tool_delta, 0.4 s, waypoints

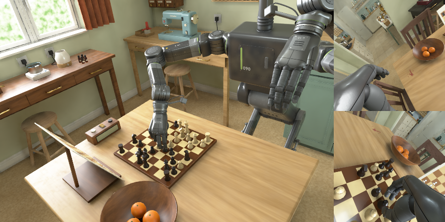R -92 691 843, 0 100 0, -20 0 -98, 22, tips 15 29 124, 24 65 125, 6 66 125, -10 42 59, -21 39 54. L 254 316 542, 0 100 0, 67 0 75, 96, tips 15 12 123, 21 -106 124, 4 -106 125, -13 -107 122, -28 -104 102. Base. Camera 1496, -6 53 85, 99 12 0

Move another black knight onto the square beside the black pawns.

R540518472500500523501t500499500i500500500r500499506l500500504 L500500500500500500500 B500500500
